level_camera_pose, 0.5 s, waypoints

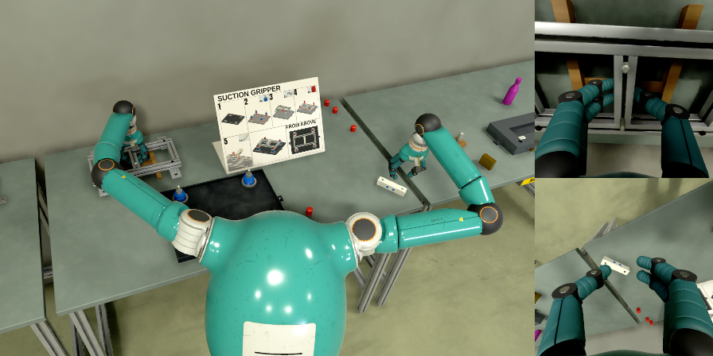R 511 1041 1058, -1 99 14, -100 -1 0, 35, tips 0 -27 146, 12 25 146, -12 26 147. L -432 1210 1241, 0 100 1, -93 0 -38, 18, tips 0 18 145, 12 -18 146, -12 -17 146. Base. Camera 1242, 4 72 70, 100 -6 0
R628760515499599514400499500035t500500500i500500500m500500500 L392802560500600501407500462018t500500500i500500500m500500500 B500500500

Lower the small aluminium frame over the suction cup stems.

Rt500501500i500501500 L392785560500600501407500462004t500469483i500526488m500526488
